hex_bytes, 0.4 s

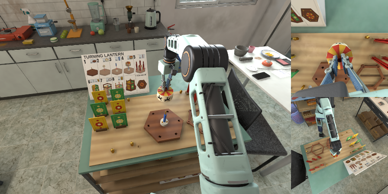R 122 571 653, 0 100 1, 90 0 44, 15. Base. Camera 721, 0 71 71, 100 0 0

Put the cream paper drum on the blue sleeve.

5566513F5800800800F24800800800
